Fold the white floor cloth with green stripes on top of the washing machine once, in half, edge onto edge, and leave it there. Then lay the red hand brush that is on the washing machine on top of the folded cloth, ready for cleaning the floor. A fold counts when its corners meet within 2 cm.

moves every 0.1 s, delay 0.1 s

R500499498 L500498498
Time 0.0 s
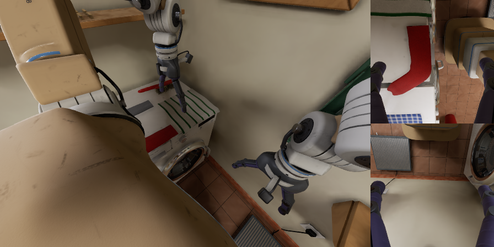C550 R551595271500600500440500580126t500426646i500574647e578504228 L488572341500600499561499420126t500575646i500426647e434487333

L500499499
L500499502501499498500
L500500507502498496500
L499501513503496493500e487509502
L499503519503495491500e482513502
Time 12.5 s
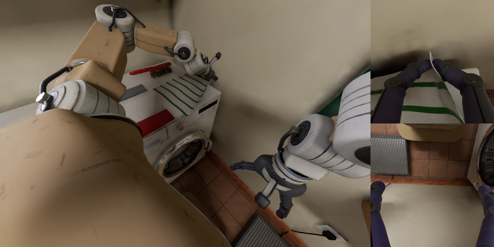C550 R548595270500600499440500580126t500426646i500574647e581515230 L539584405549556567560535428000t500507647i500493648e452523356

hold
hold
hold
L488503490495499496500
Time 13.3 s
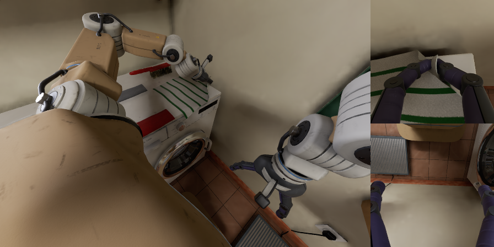C550 R548594270500600500440500580126t500426646i500574647e582515230 L528588399552560561566517426000t500507647i500493648e435530353

L470505488485497490500
L473504493486497489500
L477502499486497489500
L480499506486497489500
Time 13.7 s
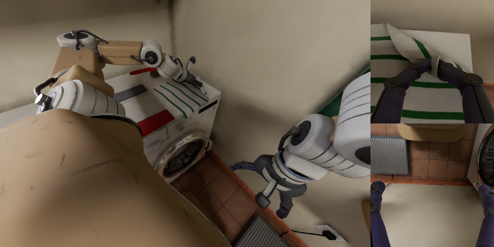C550 R548595270500600500440500580126t500426646i500574647e582515230 L516591395559563550570491429000t500507647i500493648e419538347

L481496512486497489500
L479493519486497488500
L475492524486497488500
L471494527489497489500
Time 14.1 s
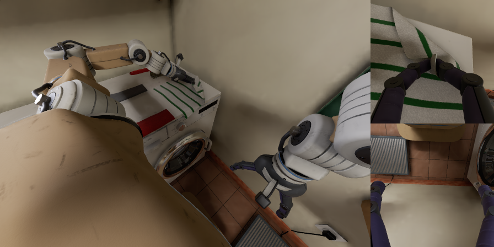C550 R548595270500600500440500580126t500426646i500574647e582515230 L509590401567562540569468436000t500507647i500493648e414541343

L468497528491496491500
L466500527494495493500
L465502524496495494500
L468504518498496497500
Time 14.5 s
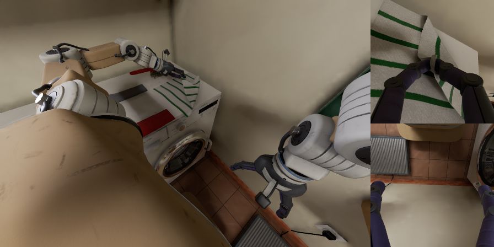C550 R548595270500600500440500580126t500426646i500574647e582515230 L494590414573558536567448446000t500507647i500493648e412542341

L474504514499497499500
L485502507
L495499501500499500500
hold
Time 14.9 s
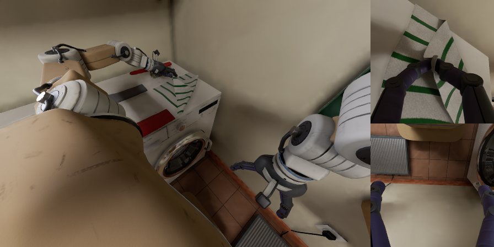C550 R549595269500600500440500580126t500426646i500574647e582515230 L486591420574557537567446449000t500507647i500493648e412542341

hold
hold
hold
L501498499
